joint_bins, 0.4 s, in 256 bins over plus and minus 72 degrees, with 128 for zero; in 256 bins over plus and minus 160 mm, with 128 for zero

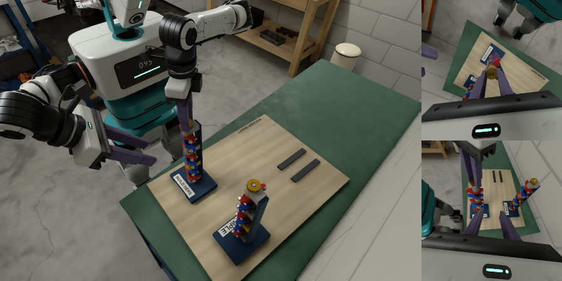R joints 112 63 -82 98 -52 81 -33, 461 -189 369, 17 64 -75, 97 -26 0, 47. L joints 120 2 -86 72 -63 103 -68, 420 -39 339, 0 0 -100, -63 78 0, 29. Torso joints 381. Base. Camera 832 -311 835, -49 43 -76, 65 76 1

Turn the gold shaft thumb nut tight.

128 128 128 128 128 128 128 93 128 128 128 128 128 128 42 2 128 128 128 128
